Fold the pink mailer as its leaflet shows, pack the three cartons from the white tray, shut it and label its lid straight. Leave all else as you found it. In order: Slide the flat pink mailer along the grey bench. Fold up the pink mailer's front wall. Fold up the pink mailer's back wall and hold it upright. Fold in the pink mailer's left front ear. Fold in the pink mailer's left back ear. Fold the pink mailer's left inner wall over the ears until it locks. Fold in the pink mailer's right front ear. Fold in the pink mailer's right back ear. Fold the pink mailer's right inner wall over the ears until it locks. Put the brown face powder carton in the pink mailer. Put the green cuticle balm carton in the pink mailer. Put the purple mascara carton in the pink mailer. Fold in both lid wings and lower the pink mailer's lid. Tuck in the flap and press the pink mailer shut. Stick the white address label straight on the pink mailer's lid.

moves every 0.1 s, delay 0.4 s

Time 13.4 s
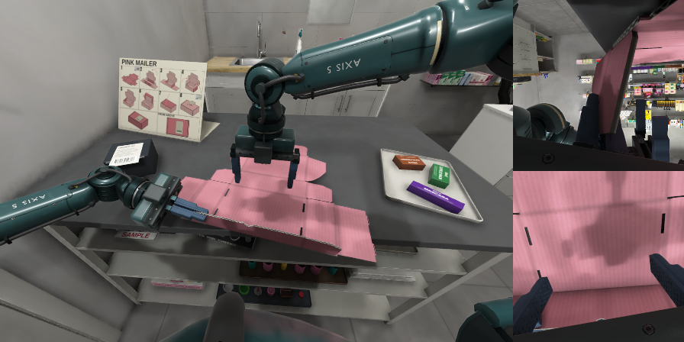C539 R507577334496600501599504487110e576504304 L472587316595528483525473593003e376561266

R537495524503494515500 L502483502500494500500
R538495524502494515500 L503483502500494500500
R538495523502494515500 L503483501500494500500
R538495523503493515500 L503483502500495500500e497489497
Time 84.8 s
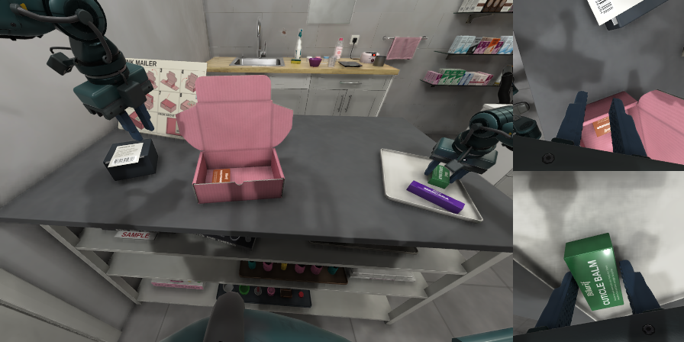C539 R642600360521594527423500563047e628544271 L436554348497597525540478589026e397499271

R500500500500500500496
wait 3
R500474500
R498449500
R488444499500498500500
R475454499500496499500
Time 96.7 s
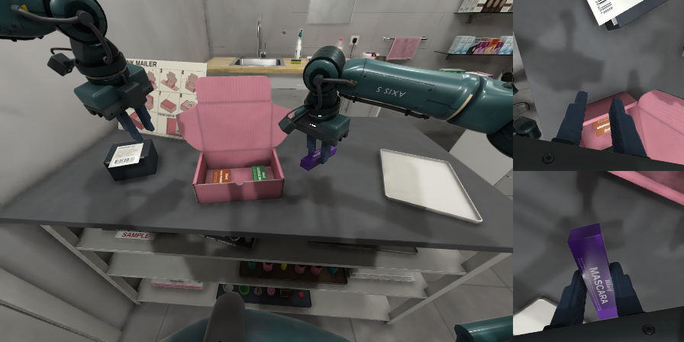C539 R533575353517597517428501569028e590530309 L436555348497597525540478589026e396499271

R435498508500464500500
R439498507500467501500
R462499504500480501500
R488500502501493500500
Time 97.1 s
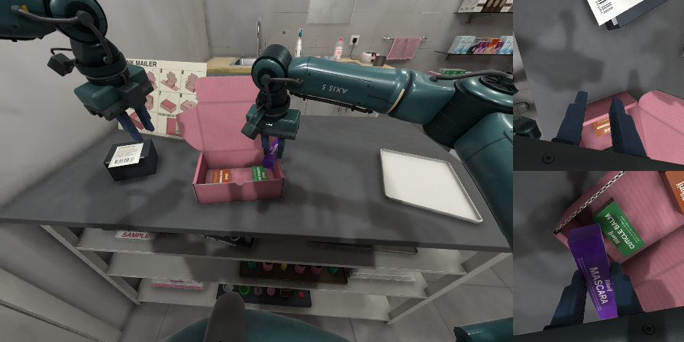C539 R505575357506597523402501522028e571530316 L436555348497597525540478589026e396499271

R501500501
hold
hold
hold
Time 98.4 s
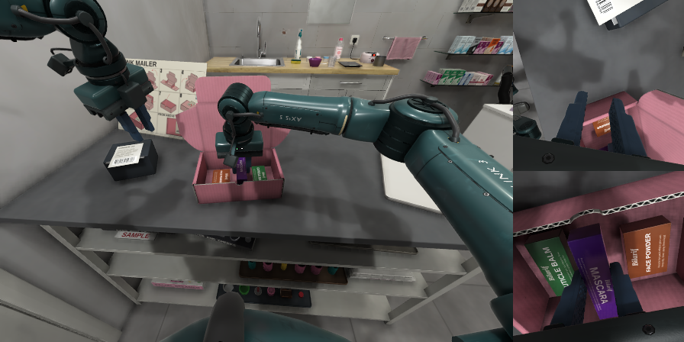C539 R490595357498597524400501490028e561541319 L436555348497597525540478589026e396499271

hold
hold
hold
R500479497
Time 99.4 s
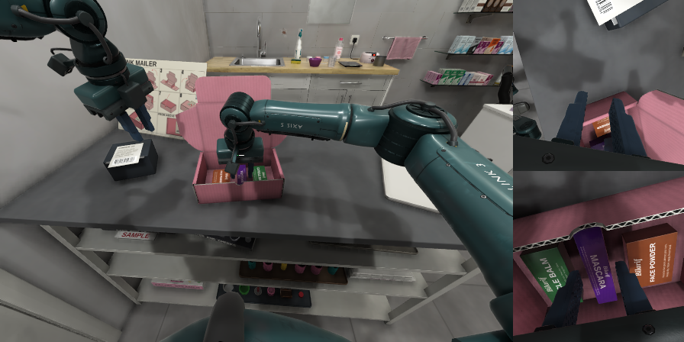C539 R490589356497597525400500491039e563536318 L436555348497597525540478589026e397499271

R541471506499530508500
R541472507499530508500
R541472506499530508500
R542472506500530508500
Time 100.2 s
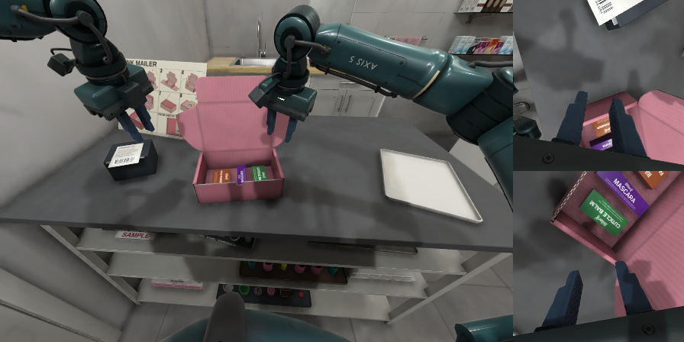C539 R519559358497597525422482560039e587526310 L436555348497597525540478589026e396499271

R508495501500506501500
R500500500
hold
hold
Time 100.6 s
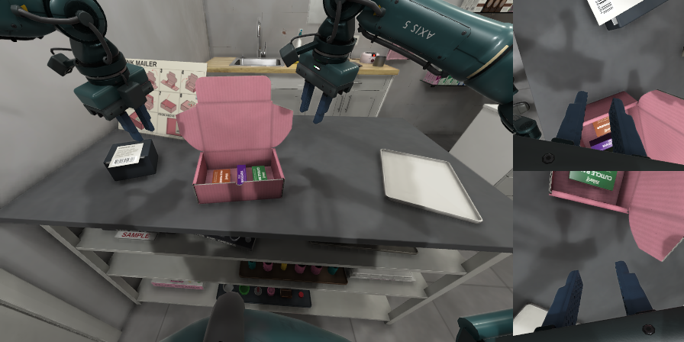C539 R536548360497597526455476586039e594522305 L436555348497597525540478589026e396499271

L500499500
Re498503500 Le501505499
R500499500e497506500 Le502509498
Re495508500 Le503511498
Re495509500 Le504512498
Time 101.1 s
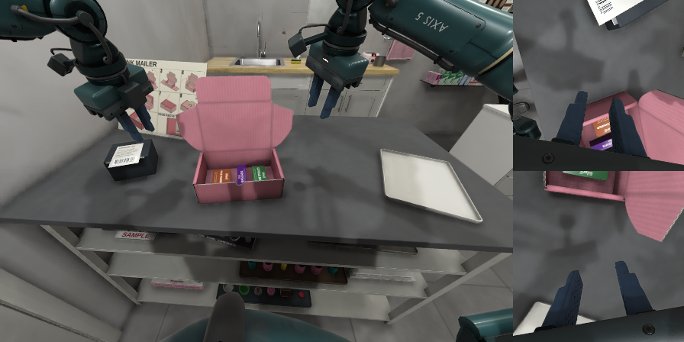C539 R537547360498597526457476587039e594522305 L436555348497597525540478589026e396499271

R500500500e494510500 Le504514498
Re494509499 Le504514499
Re494508499 Le504512499
R500500500e495508499 Le504510499
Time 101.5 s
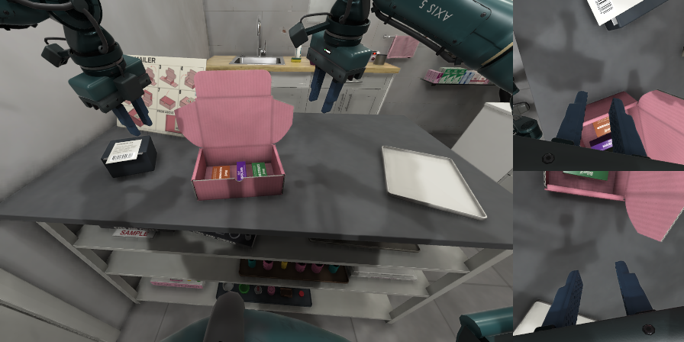C539 R537542360498597526457476587039e592520305 L436549348497597525540478589026e398498270

R500501500e496507500 L500501500e503509499
Re498505500 Le502506500
hold
hold
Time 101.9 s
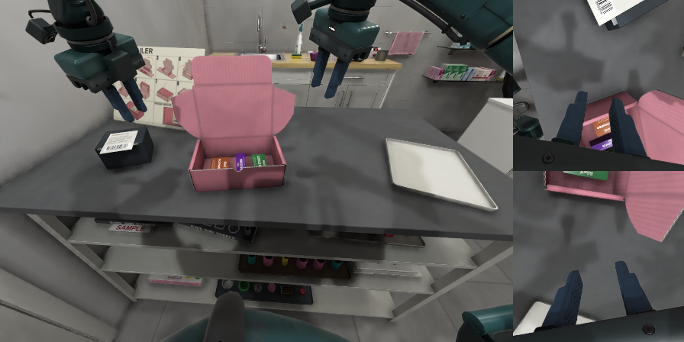C539 R537534361498597526457476587039e590516305 L436542348497597525540478589026e399496270

hold
hold
R488500514499506505497e488492502 L510494520500491495509
R476499529498513510500e473490507 L521488539501482490500
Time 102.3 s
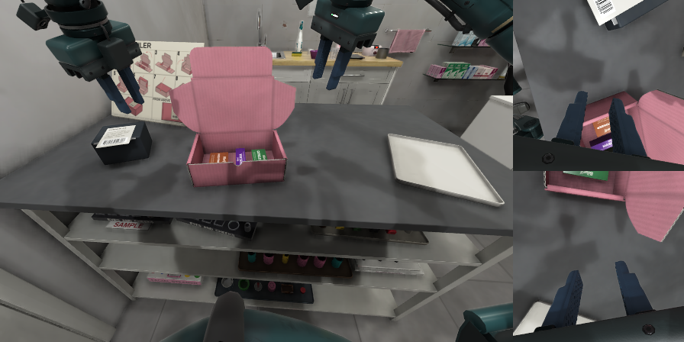C539 R537531361498597526457476587039e589515305 L436539348497597525540478589026e400495270

R471499537498515511500 L526487547500479488500
R472500535498515511500 L525486546500480487500
R477499528499513509500 L520487538501483489500
R483500522499510507500 L515490530501487492500
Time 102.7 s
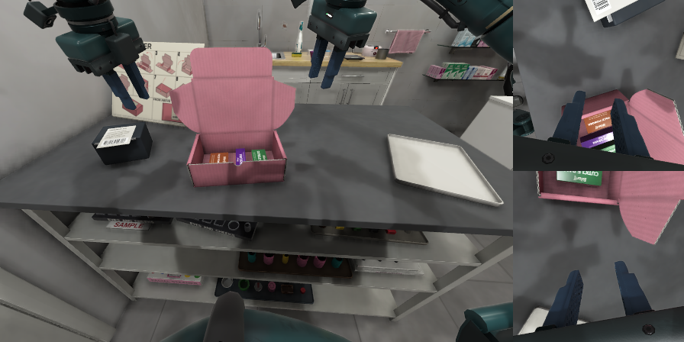C539 R532531367493597525467474591036e583512306 L440536356501597525526475593035e407495276

R485499520499508507500 L513491526501488494500
R487500516499507506500 L511493521501490495500
R493501509 L507496512501495497500
hold
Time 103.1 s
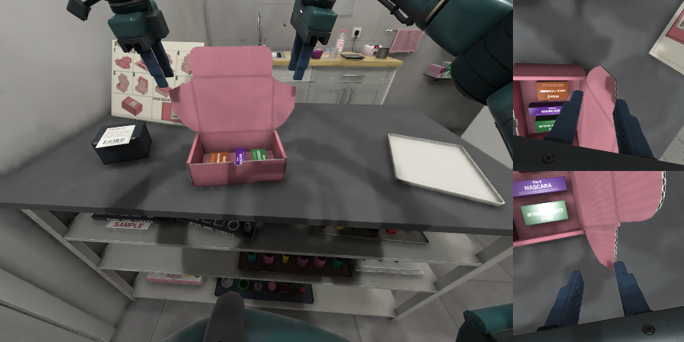C539 R522531379485596524489474596036e569512311 L449531373510596526497474597035e424501289

hold
L499500500
R500500500
hold
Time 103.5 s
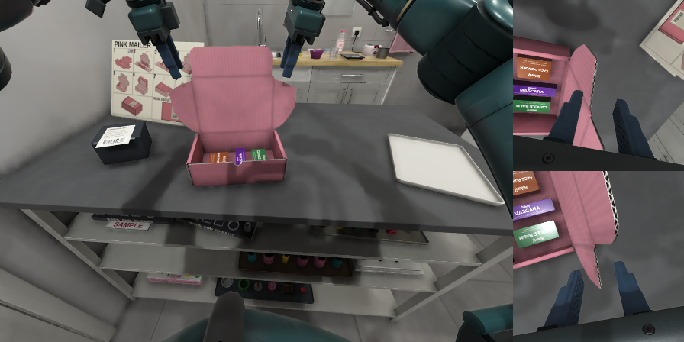C539 R519531384481595524496474597036e562512311 L452529378512595528487474596035e435505294

R500504500 L500504500
R500515501 L499516500
R500525502 L499526500
R500529503500501500500 L499529500
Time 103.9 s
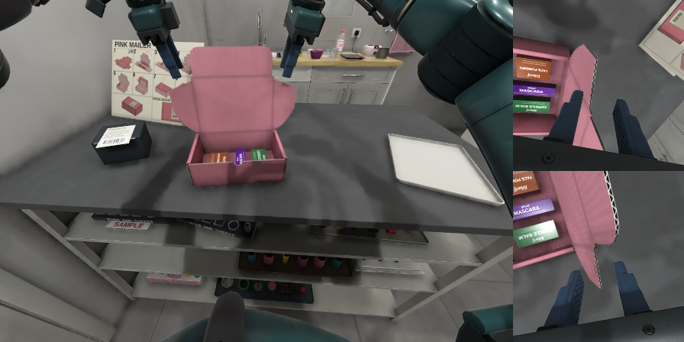C539 R519531384482595525496474597036e562512311 L452529378512595528487474596035e434505294

R501525500500501500491 L499524498500500500491
R501513494 L500514493
R501503489500500500485 L501504489500500499484
R501500487 L501500487
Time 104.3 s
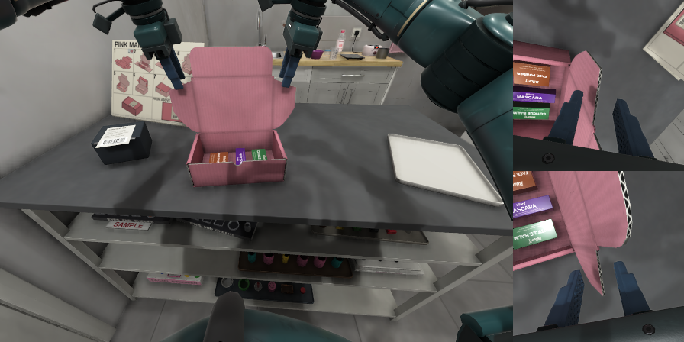C539 R519540384482595525496474597036e567517313 L452538378512595528487473596035e426505293

R502501487500500500491 L501501487500500500492e489490490
R502501487 L501501487
R501501487500500500491 L501500487499500500490
R501502487 L500501488
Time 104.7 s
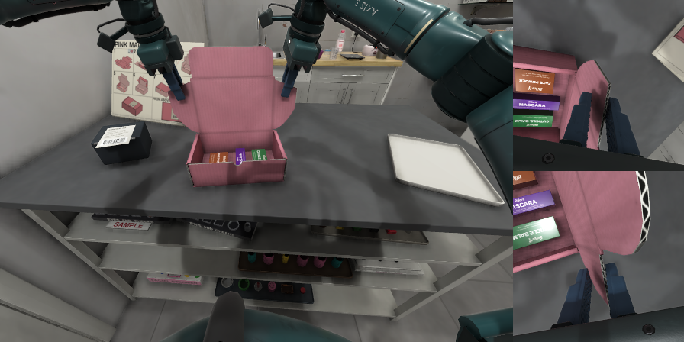C539 R519543381482595525497474597018e573519313 L452542374513595528487473596017e419503289

R501501490 L501501490
hold
L500500498
R500500500
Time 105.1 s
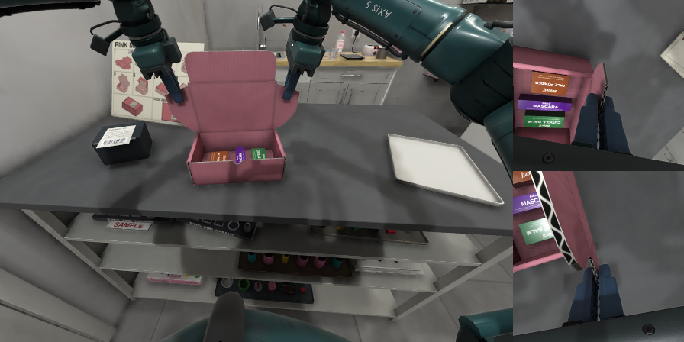C539 R520544375482595525497474596003e579519311 L452543369513595528487474596003e415500286

hold
hold
hold
R500501497500512503500 L501501497501488497500
R500501494500524506500 L501502494501476493500
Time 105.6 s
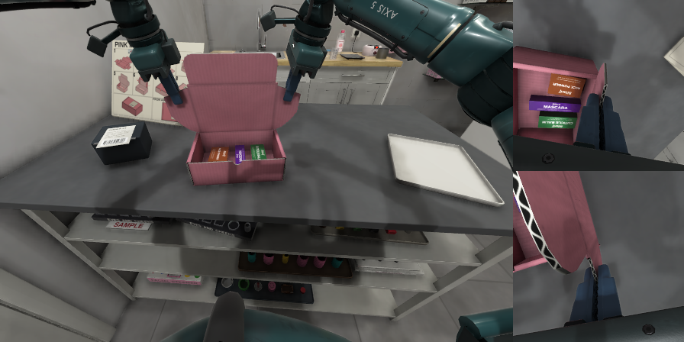C539 R520544373482595525497474597003e580519311 L452543367512595527487474596002e414500285

R499501493499528508500 L503501492501471492500
R498502493499529508500 L503501493501471492500
R497502493499529508500 L504502494501471492500
R496501493499529508500 L505502495501471492500e499493493
R495501494499529508500 L506501495501471492500e501494494
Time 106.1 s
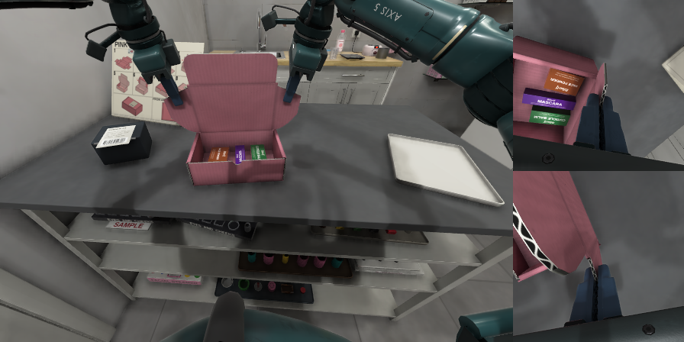C539 R520545372483594529520475595003e583519310 L453543366512594531464475590002e412497281

R495502495499529508500 L506502495501471492500e501497497
R494502495499529508500 L507502496501470492500e504496498
R494501496498529508500 L507501497501470492500e505496499
R493500496498529508500 L507500498502471492500e507497501
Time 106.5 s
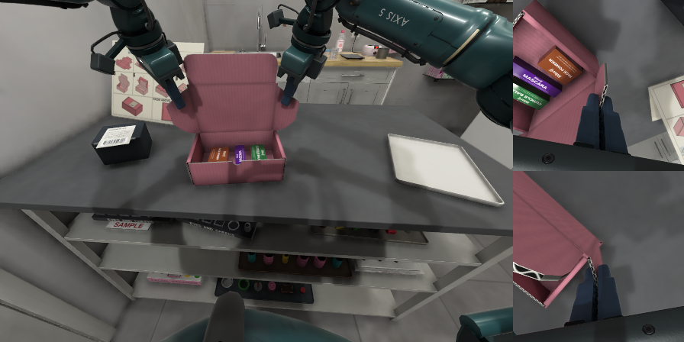C539 R518545369485592535560480577003e585519309 L455544363508593537427480566002e412494278

R493501497499529508500 L507501499502471492500
R492501497499529508500 L508501500502471492500
R493501497500527508500 L507501499503473493500e509497502
R496505492508516506500 L505505494510483496500e496494492
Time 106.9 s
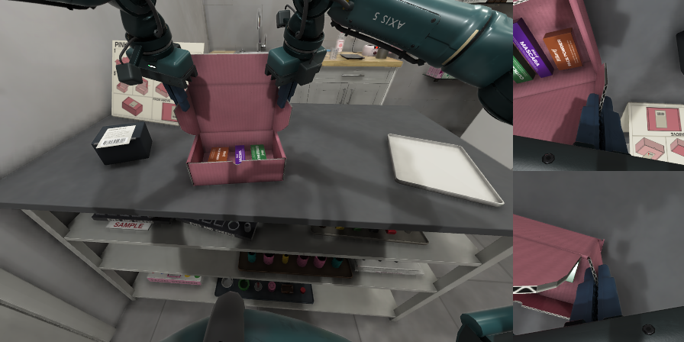C539 R516546367490591539589490545003e583517309 L458545361502592540404490528002e414492278

R500510487517506504500 L502510488518494500500e485491482
R502512484521501503500 L501513484522499502500e481494481
R502514486521500503500 L500515484521500502500e482500488
R502517488520500502500 L500517486520500503500e484506497
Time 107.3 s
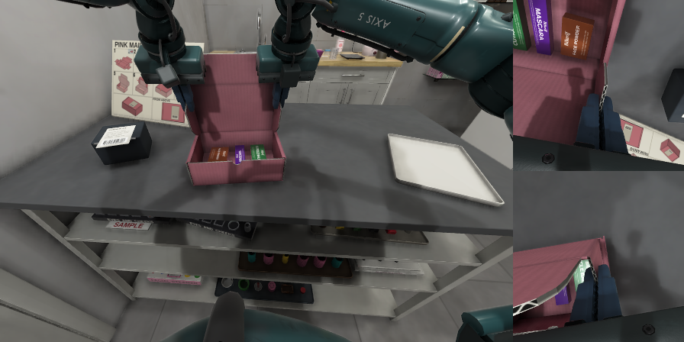C539 R513546366497590544600501506003e581516309 L461545361495590543401500488002e417490277

R503517488521500502500 L500518488520500503500e485514506
R503518490522499501500 L500519490521501503500e488518512
R502518492521499501500 L499519491520501503500
R502519494521499501500e500514505 L499520493520501503500
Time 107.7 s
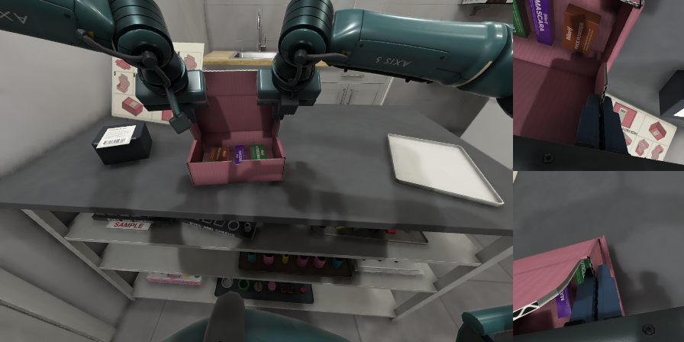C539 R513552359495572569600502505003e590519306 L461551354492572569401502487002e409489271

R502518495520499501500 L499519494519501503500
R501511496512499500500 L500512497511501502500
R501503499504500500500
R500500500 L499500500
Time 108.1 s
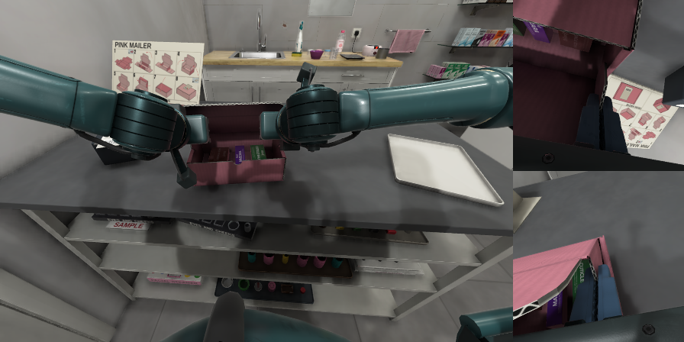C539 R514560355492546588600501508003e592524307 L462559350491545589401501490002e407496278

hold
L499501500499499500520
hold
L498501500
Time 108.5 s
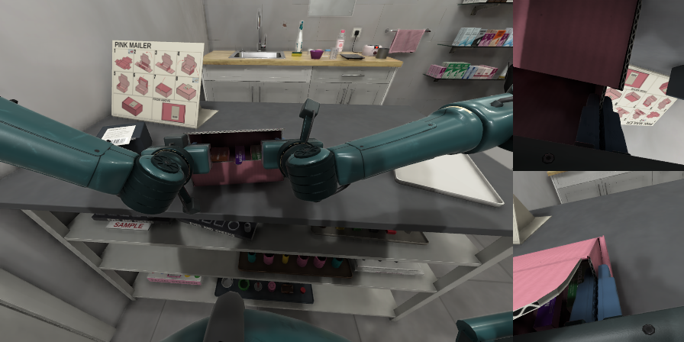C539 R514564353491533594600500509003e591527308 L462563349492532594400499491002e409500281

L498500500499500499500
hold
L500500500499500500500
L500499499499500500500
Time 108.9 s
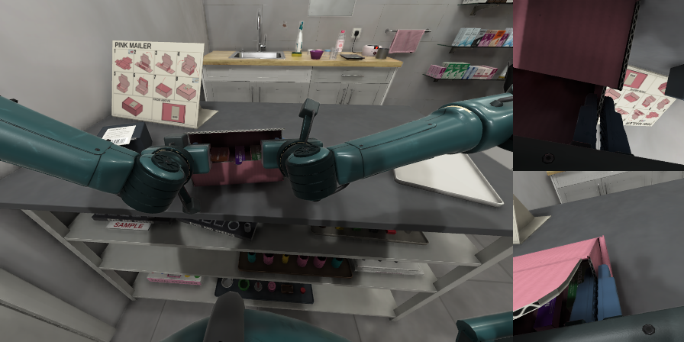C539 R514564353491533594600500509003e591527308 L461563348491532594400499491015e408500281

L500497492498500500500
L501496484496500500500
L502495481496500500500e499490489
L499494481496500498500e494490485
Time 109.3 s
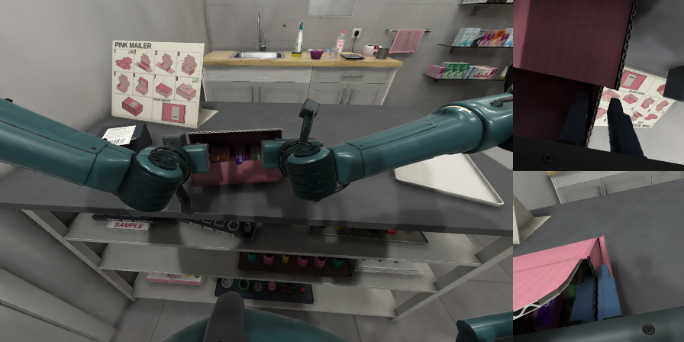C539 R514564353491533594600500509003e591527308 L461563348491534594400500491022e408499281

L483493484492501490500e464500469
L467493487488502481503e435517450
L471493490487504474500e428539447
L484493493487507470505e439553454
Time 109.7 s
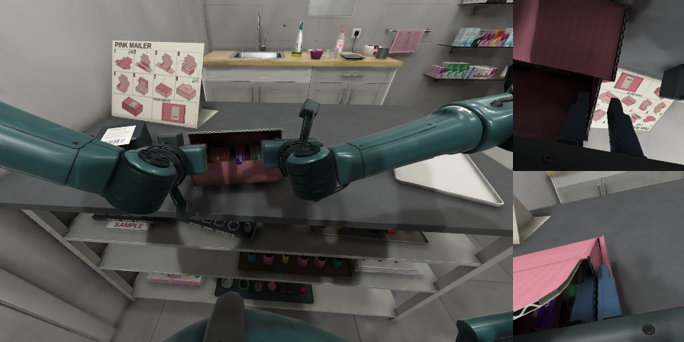C539 R514564353491532594600500509003e591527308 L461561342491538592400500491022e406496276

L492492496488508470500e456548461
L496492496489509470505e471539467
L500492497488509470500e481531475
L501491497488509470500
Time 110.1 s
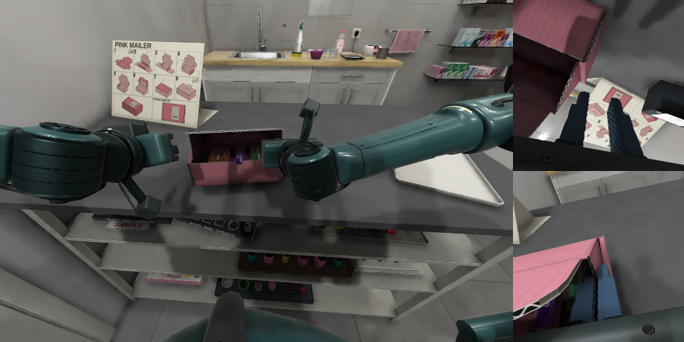C539 R514564353491532594600500509003e592527308 L451558336510553584404528493022e378510255

L504492498487510472500e491527492
L505493498486511473503e494527500
L507495498484513474500e497523507
L509494498483514475500
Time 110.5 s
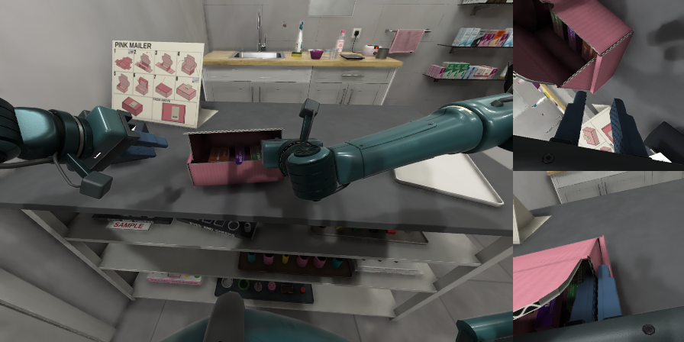C539 R514564353491532594600500509003e592527308 L449554335545555570426567496028e369524244

L512494499483515475500
L512493499482515475503
L511493499482515475500
L511492499482515476500
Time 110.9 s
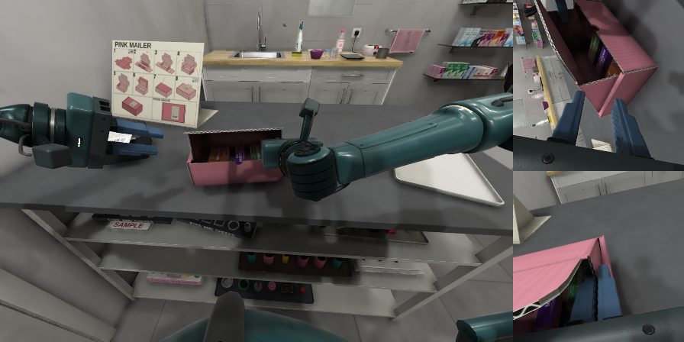C539 R514564353491532594600500509003e592527308 L451551334576544549456589488031e367534246

L510492499482515476500
L510492500483515477500
L515495500489510485500
L522498500496503494500
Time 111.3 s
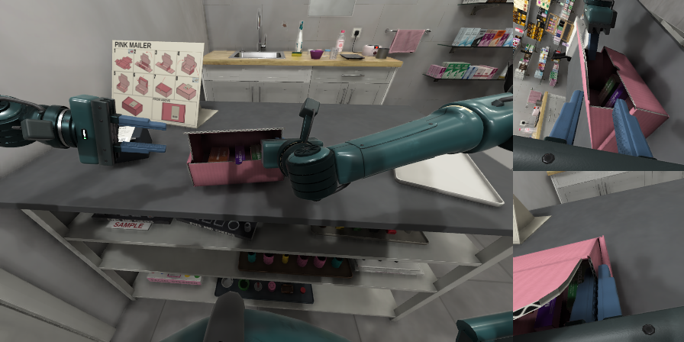C539 R514564353491533594600500509003e592527308 L456549334596521520486594470034e370540257

L525498500
L525499500500500500466
L516500500
hold
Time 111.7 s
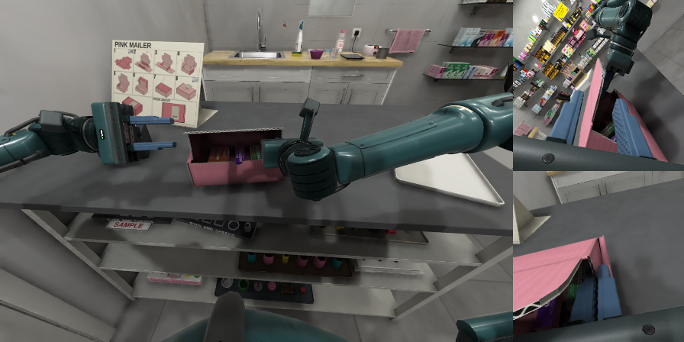C539 R514564353491532594600500509003e592527308 L462546334600496501504588452034e374545266

L500500500
hold
hold
hold
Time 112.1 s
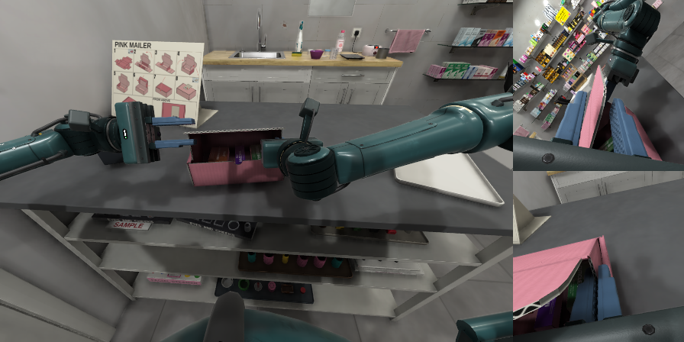C539 R514564353491532594600500509003e591527308 L470546334600496501504588452018e376546269

hold
R501500500500500500520
R502500500499500500500
R502500500
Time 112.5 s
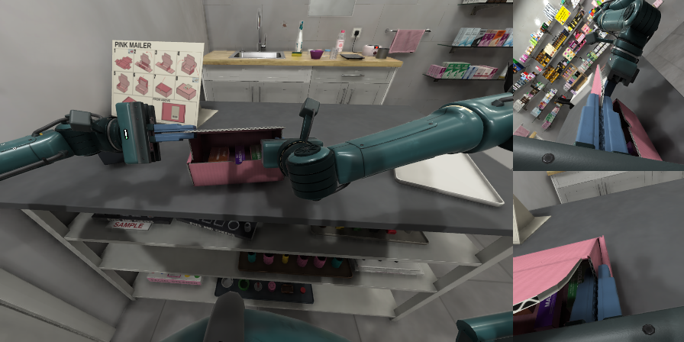C539 R514564353491533594600500509003e592527308 L470546334600496501504588452002e376546269

R501500500499500500500
hold
R501499499
R501498492498500500500
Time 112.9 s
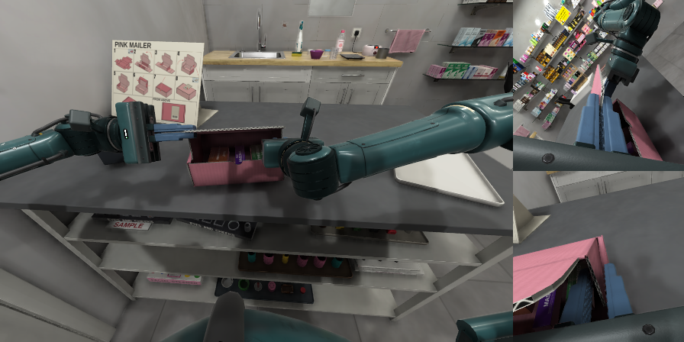C539 R515564353491533594600500509023e592527308 L470546334600496501504588452002e376546269

R502496484497500500500
R502495480496500500500
R505494481495500500513e504489494
R520491488492500499500
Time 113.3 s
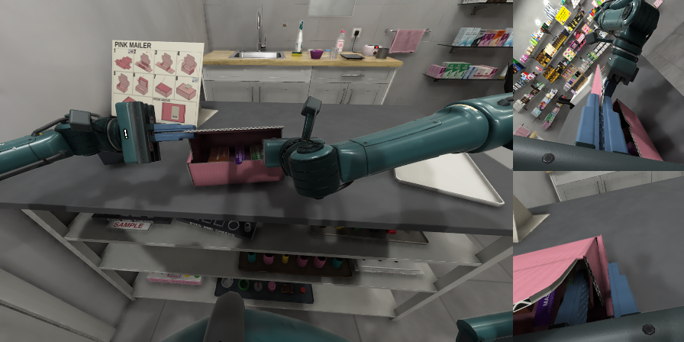C539 R515563352491535593600500509023e593527307 L470546334600496501504588452002e376545269

R534488497487499499525
R530493511480493502500
R518497523475488505520
R509499529473485508500
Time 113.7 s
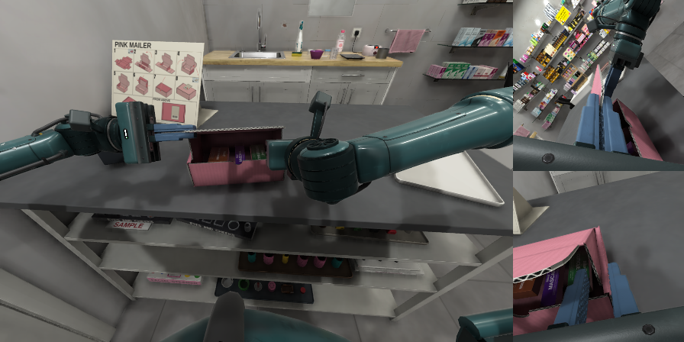C539 R519560345492543590600500509032e598523303 L470546334600496501504588452002e376545269

R505499530473484509518
R502501531474483509500
R497503531476481508518
R489508533481477508500
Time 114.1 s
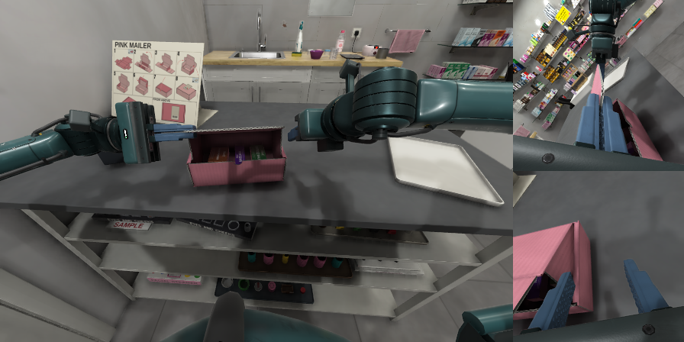C539 R529558353476569568597512522061e613526291 L470546334600496501504588452002e376546269

R483513534486475508517
R482514531490477507500
R484512527492480506500
R488510522494483505500
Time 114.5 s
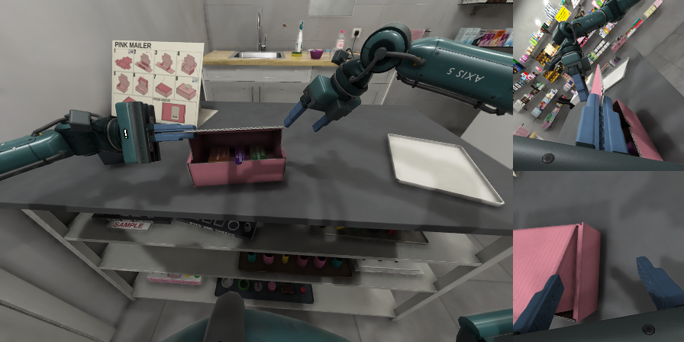C539 R527560367452582530585535540088e606529298 L470546334600496501504588452002e376546269

R493506513497490503500
hold
hold
hold
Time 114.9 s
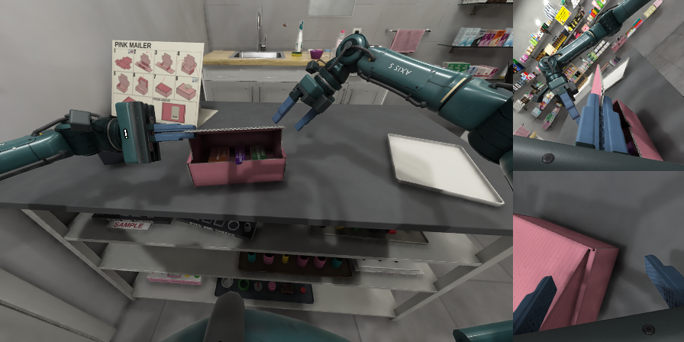C539 R521565378439579502565549558100e588535312 L470546334600496501504588452002e376545269

hold
hold
R501500501
hold
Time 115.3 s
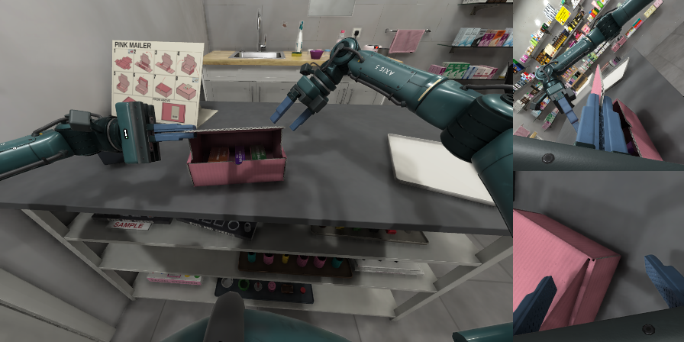C539 R520566379438579500563550559100e585535313 L470546334600496501504588452002e376546269

hold
R497500500
R481501498 L500501500501500501500
R463501496 L500501499502500501500
R454502495 L500501499502500500500
R454502496 L500501499503500500500
